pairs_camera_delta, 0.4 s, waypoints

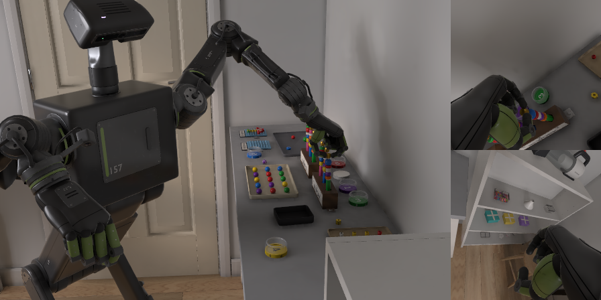R -202 178 779, 5 94 34, 82 16 -55, 13, tips 17 27 106, 18 67 107, 7 44 74, -10 40 66, -21 39 60. L 296 24 1431, 4 93 37, -100 3 1, 2, tips 18 -34 106, 18 -59 108, 7 -44 69, -10 -41 61, -21 -40 55. Base. Camera 660, -4 -94 -34

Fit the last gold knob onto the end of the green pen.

R: position x=+0 y=+0 z=+0 rotation rx=-0.1 ry=+0.0 rz=+0.0 grip=+1 thumb thumb_x=+0 thumb_y=-1 thumb_z=+0 index index_x=+0 index_y=+0 index_z=+0 middle middle_x=+0 middle_y=+0 middle_z=+0 ring ring_x=+0 ring_y=+1 ring_z=+0 little little_x=+0 little_y=+0 little_z=+0 | L: position x=+2 y=-1 z=+0 rotation rx=+0.8 ry=+25.7 rz=+8.7 grip=-1 thumb thumb_x=+0 thumb_y=-1 thumb_z=-1 index index_x=+0 index_y=+1 index_z=-1 middle middle_x=+0 middle_y=+0 middle_z=+0 ring ring_x=+0 ring_y=+0 ring_z=+0 little little_x=+0 little_y=+0 little_z=+0 | base forward=+0 left=+0 turn_left=+0.0
